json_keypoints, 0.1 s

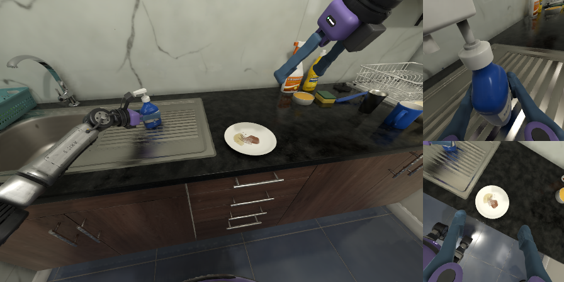R 439 -266 297, 48 12 -87, 24 -97 0, 100. L 745 144 54, 69 -64 -33, -68 -73 0, 50. Camera 123 -14 403, 75 -13 -65, -17 -99 0
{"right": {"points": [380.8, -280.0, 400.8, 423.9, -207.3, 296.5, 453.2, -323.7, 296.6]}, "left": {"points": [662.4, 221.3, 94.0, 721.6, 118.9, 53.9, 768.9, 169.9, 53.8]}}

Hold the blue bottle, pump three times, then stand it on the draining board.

{"right": {"points": [380.9, -280.1, 400.6, 424.0, -207.4, 296.3, 453.3, -323.8, 296.4]}, "left": {"points": [662.2, 220.8, 92.7, 724.6, 122.2, 52.0, 765.0, 165.6, 51.8]}}
